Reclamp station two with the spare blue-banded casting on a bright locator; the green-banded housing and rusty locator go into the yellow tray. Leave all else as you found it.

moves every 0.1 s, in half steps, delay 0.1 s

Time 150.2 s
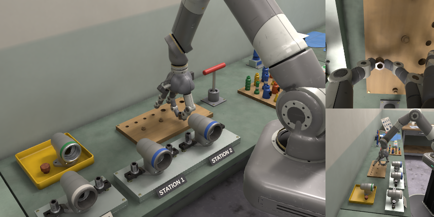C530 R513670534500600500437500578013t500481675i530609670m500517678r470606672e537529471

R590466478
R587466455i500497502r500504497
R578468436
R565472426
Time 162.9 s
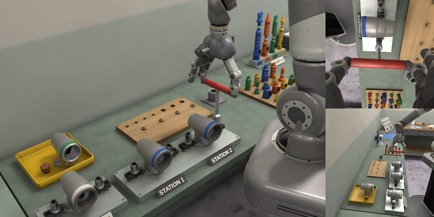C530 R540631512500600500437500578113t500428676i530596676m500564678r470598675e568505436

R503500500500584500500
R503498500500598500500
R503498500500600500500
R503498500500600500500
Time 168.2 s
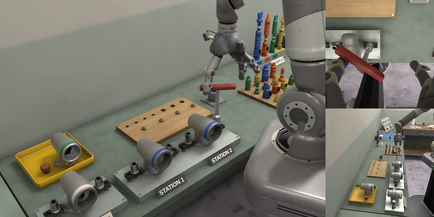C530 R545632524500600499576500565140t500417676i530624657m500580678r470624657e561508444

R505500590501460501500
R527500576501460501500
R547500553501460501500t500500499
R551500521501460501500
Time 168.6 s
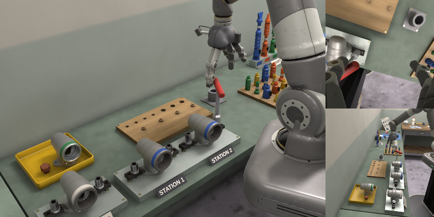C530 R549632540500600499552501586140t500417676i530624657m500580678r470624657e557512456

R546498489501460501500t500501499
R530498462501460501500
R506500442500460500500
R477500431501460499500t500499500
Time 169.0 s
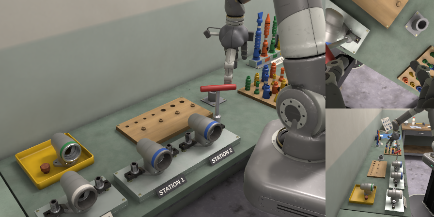C530 R555632533499600500523501597138t500419675i530624657m500580678r470624657e563509451

R449500432501460499500
R424500444500460500500
R404500467497460500500
R397500493499460499500
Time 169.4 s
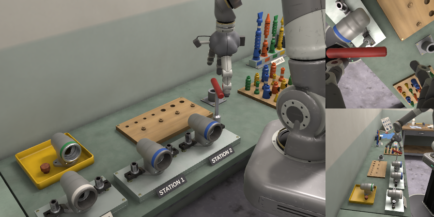C530 R540632521500600500492500600140t500417675i530624657m500580678r470624657e564507443

R399502517500460500500t500499501
R413502536499460501500
R436500555499460501500
R466500562499460501500
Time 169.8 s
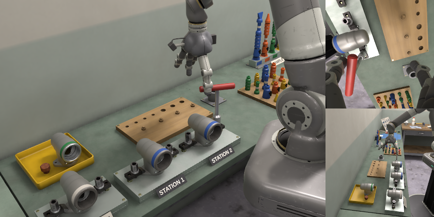C530 R521632529501600499461501592142t500415676i530624657m500580678r470624657e555511452

R494500558501460501500t500502500
R522500543501460501500
R543500519501460501500
R554500490501460501500
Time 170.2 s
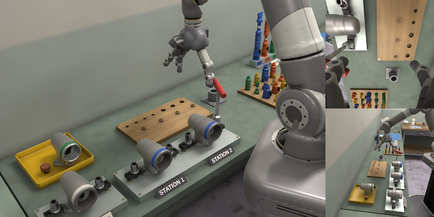C530 R524632538500600499435501576139t500418676i530624657m500580678r470624657e555514458

R553500459500460500500
R539498433500460500500
R521500412500460500500
R495500401500460500500
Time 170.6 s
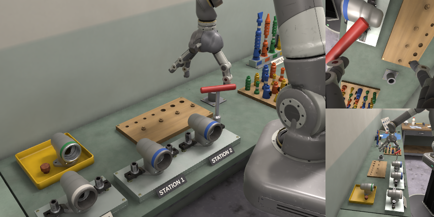C530 R533632525500600500415500552139t500418676i530624657m500580678r470624657e563508448

R468500400499460499500
R447500414499460499500
R428500434499460499500t500499499
R420500459499460499500
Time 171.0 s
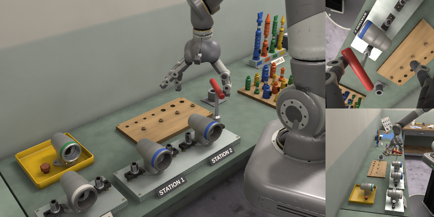C530 R522632506500600500403500523140t500417676i530624657m500580678r470624657e566506438

R423502488497460500500
R438502513499460501500
R461500535499460501500
R490500546500460500500t500500501
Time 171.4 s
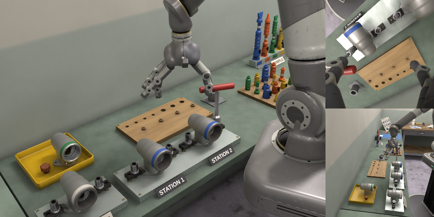C530 R509632507501600500400501492140t500417675i530624657m500580678r470624657e560508443

R521502545500460500500t500500501
R546500533500460503500
R563498513500460503500
R565498493500460500500
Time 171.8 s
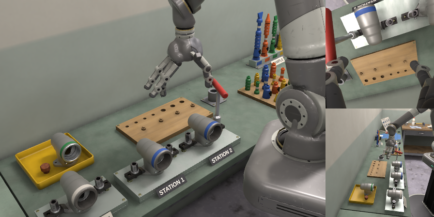C530 R517633514500600500408500461140t500417676i530624657m500580678r470624657e562508446

R559500479501460499500
R555500483501458499500
R555500503500460500500
R553500517500468500500t500501500
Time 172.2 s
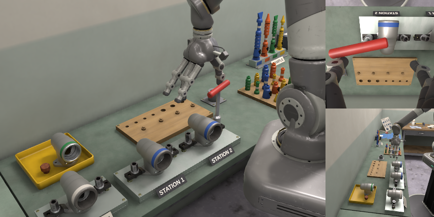C530 R530632512500600500424500435140t500417676i530624657m500580678r470624657e568506441

R547502517499484499500
R540500505
R529500489t500499500
R521500484t500499500
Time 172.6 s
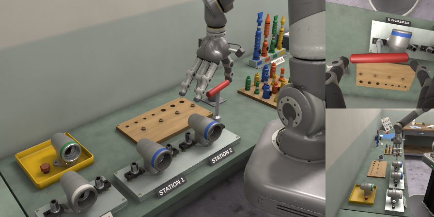C530 R539633513500600500429500429139t500418676i530624657m500580678r470624657e570505439

R510500490
hold
hold
hold
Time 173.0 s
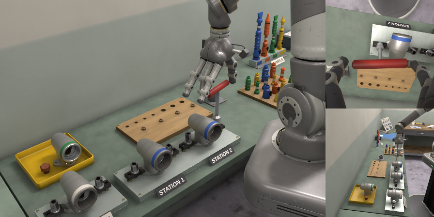C530 R540633512500600500429500429140t500417676i530624657m500580678r470624657e571505438

R500496497500490500500t500505500m500495500
R497492497500482500500
R497496497m500495500
R499500499500496500500t500502500m500495500
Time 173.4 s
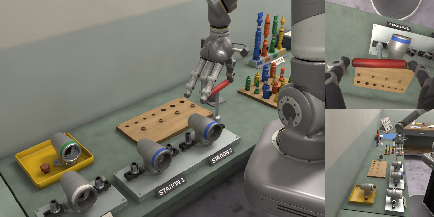C530 R540632511500600500435500424131t500421676i530624657m500575678r470624657e571505437

R500502500t500502500m500495500
R500502500m500495500
R500502500t500503499m500495500
Rt500503499m500495500
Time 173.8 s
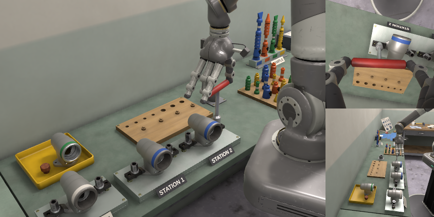C530 R540632511500600500435500424121t500424676i530624657m500569678r470624657e571505438

Rt500504499m500495500
Rt500504500m500495500
Rt500500501m500499500
Rt500509502i500498502m500483501r500497503
Rt500521502i500494505m500467499r500495505
Rt500530501i500493506m500455496r500493506
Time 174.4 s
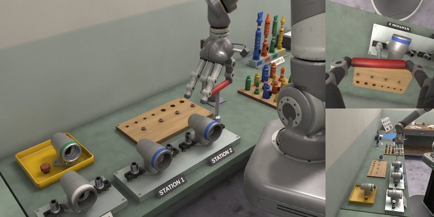C530 R540632511500600500435500424115t500426676i530624658m500565678r470623658e571505438

Rt500530501i500492506r500492506
Rt500532500i500492506m500454494r500492506
Ri500492506r500492506
R500500500500506500500t500531500i500492505r500492505
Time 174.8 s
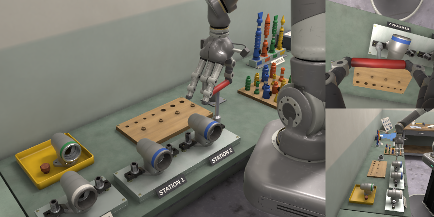C530 R540632511500600500435500424113t500428676i530614666m500564678r470614665e571505438

R500500500500538500500i500492505r500492505
R500500500500572500500i500492505r500492505
R500500500500586500500i500492505r500492505
R500500500500588500500i500493504r500492505
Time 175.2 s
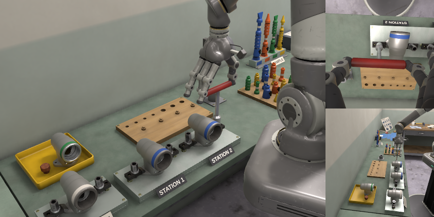C530 R540632511500600500412500452113t500428676i530605672m500564678r470605671e571505438

R499500501500588500500
R500500503500588500500
R501500501500588500500
R500500500500588500500i500498501r500500499
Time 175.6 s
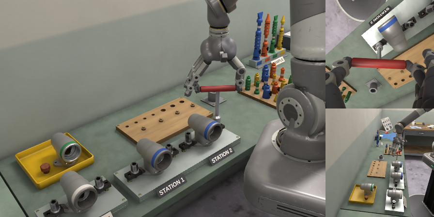C530 R540632511500600500402500517113t500429676i530599675m500565678r470598675e570505438

R500500500500588500500
R501500501500584500500r500499500
R503500500500566500500r500497501
R501498499500548500500
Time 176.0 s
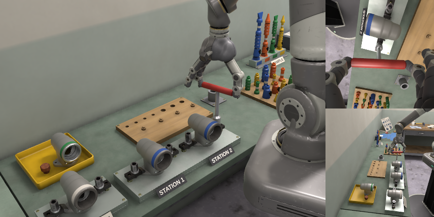C530 R540633512500600500432500573113t500428676i530598675m500564678r470598675e570505438

R501498499499538499500
R500500500499536499500
R500500500500536500500
R500498497500536500500
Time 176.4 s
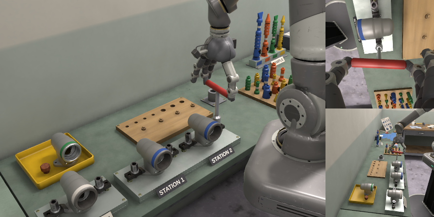C530 R540633512500600500457500590113t500428676i530598676m500564678r470595676e569505438

R501498499499538499500
R500500500499538499500
R500498500500538500500
R500498497500538500500
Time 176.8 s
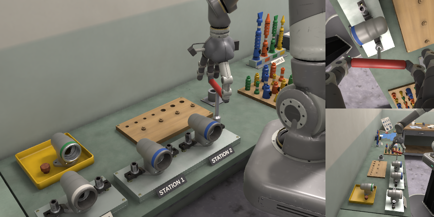C530 R540633512500600500484500599113t500428676i530598676m500564678r470595676e569505437

R500498497500538500500
R500498500499538501500
R500498500499538501500
R499498499499538499500
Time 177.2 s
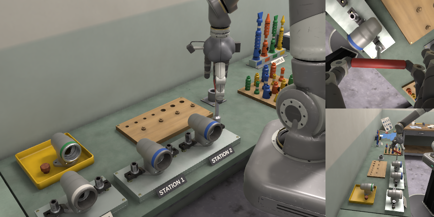C530 R540633512499600500512500599113t500428676i530598676m500564678r470595676e569505437

R499498499499538499500
R499498499500540500500
R499498499500540500500
R499498499499540501500
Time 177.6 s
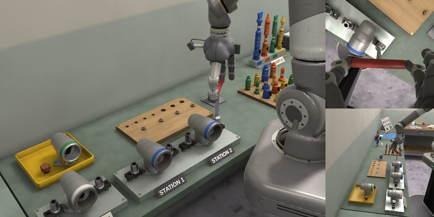C530 R540633512500600500539500592113t500428676i530598676m500565678r470595676e569505437

R499498499499532501500
R499498499500522500500
R500500500500500500500
hold
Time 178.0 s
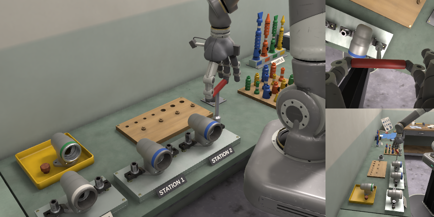C530 R540633512500600500553500585113t500428676i530598676m500565678r470595676e569505437

hold
hold
hold
R499500499500500500500
R499498499500492500500
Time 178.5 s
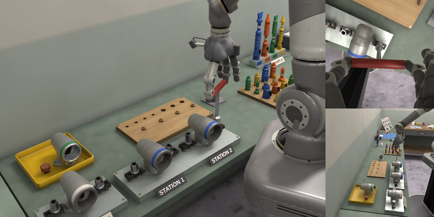C530 R540633512500600500551500586113t500428676i530598676m500564678r470595676e569505437

R500496500500486500500
R500478500500490500500
R500458500500496500500
R501450499500496500500
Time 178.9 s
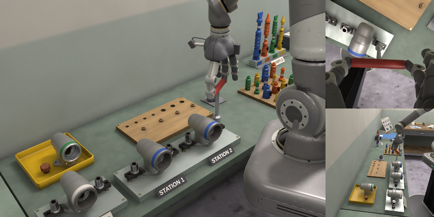C530 R540630512500600501544499590113t500428676i530598676m500564678r470595676e571504435

R499448499499490501500
R493444496499474501500
R484444488499456499500
R465452473499444499500
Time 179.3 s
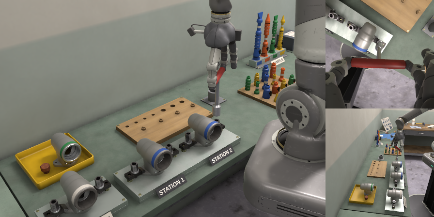C530 R539618511499600500531500595113t500428676i530598676m500564678r470595676e575503429

R448466462500438500500
R441480455500436500500
R439492451499438499500
R441504452500438500500
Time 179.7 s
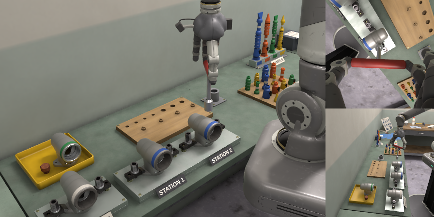C530 R527612501500600500478500598113t500428676i530598676m500564678r470595676e576503425

R442514453499438501500
R450530460499444501500
R462546470500456500500
R478546482500474500500
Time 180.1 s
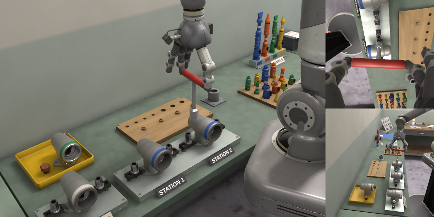C530 R516617493500600500443500582113t500428676i530598676m500564678r470595676e573503426

R493536493
R500520500
hold
hold
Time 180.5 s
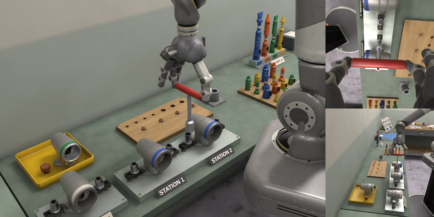C530 R514624491500600500437500577113t500428676i530598676m500564678r470595676e571504428

hold
hold
hold
R497502497
R496506496
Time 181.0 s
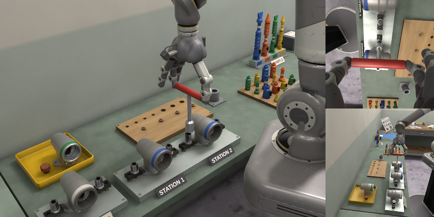C530 R515624491500600500437500578113t500428676i530598676m500564678r470595676e571504428

R496508496499502501500
R496508496
R497508497
R499508499
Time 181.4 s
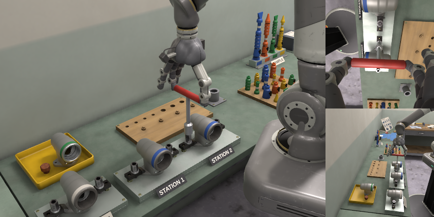C530 R513626490499600499438500578113t500428676i530598676m500564678r470595676e570504429

R500510500
R501510501
R501510501
R500508500
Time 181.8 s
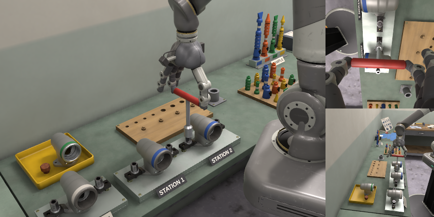C530 R513628490499600500438500578113t500428676i530598676m500564678r470595676e569504430

R500510500
R500510500
hold
hold
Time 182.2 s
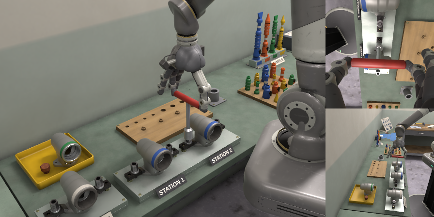C530 R513631490499600499438500578113t500428676i530598676m500564678r470595676e568504431

hold
hold
R500500500500540500500
R501500499500580500500
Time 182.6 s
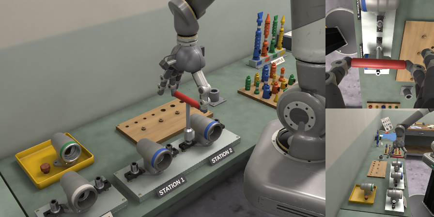C530 R513631490499600500441500580113t500428676i530598676m500564678r470595676e568504431

R503500500500594500500
R503498500500594500500
R501498499500594500500
R501500499500594500500
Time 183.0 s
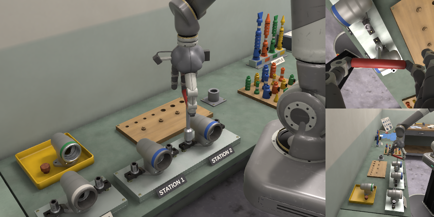C530 R514631490499600500508500600113t500428676i530598676m500564678r470595676e568504430

R501500499500594500500
R501500499500592500500
R501500499500592500500
R501500499500594500500
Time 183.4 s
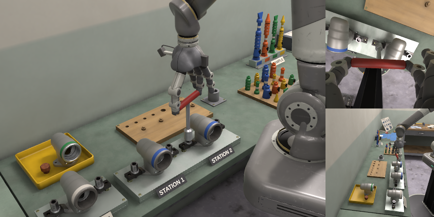C530 R514631490500600500571500570113t500428676i530598676m500564678r470595676e568504430

R501500499500594500500
R500498497500594500500
R500498497500594500500
R499500499500594500500
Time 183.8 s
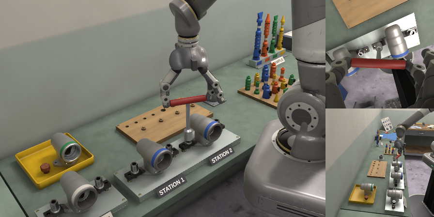C530 R514631490500600500600500505113t500428676i530598676m500564678r470595676e568504430

R499500499500578500500
R500498500500542500500
hold
hold
